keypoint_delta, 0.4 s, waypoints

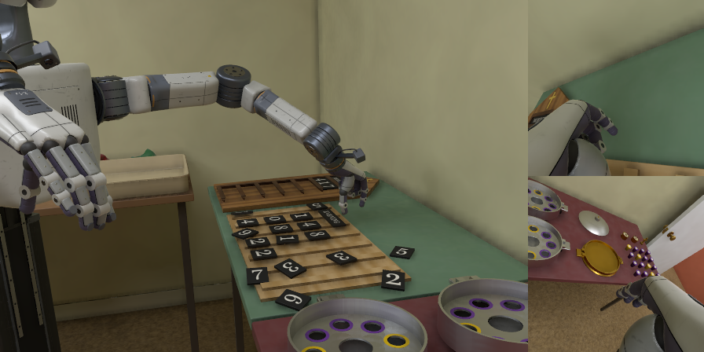R -233 165 543, 0 100 0, 90 0 -43, 96, tips 15 -12 123, 21 106 124, 4 106 125, -13 107 122, -28 104 102. L 220 427 1302, 1 100 3, -74 2 -67, 38, tips 15 -11 124, 15 -83 125, 6 -44 74, -10 -40 66, -21 -39 60. Base. Camera 488, -1 25 97, 100 5 0

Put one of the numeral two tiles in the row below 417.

R500500500 L519501345468495533501502492t500500500i500500500m500500499r500500500l500500499 B500500500
